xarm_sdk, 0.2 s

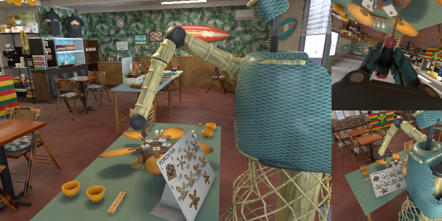R 711 -93 1030, 19 -92 -35, 98 20 0, 32. Base. Camera 266 1191 1491, 22 -94 -27, -97 -23 -2
arm.set_servo_cartesian([711.3, -93.1, 1029.9, 179.2, 69.5, 100.6])
arm.set_gripper_position(239)
base.move(0.0, 0.0, 0.0)

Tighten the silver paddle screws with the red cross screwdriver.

arm.set_servo_cartesian([712.6, -92.6, 1024.4, 177.8, 70.1, 98.6])
arm.set_gripper_position(171)
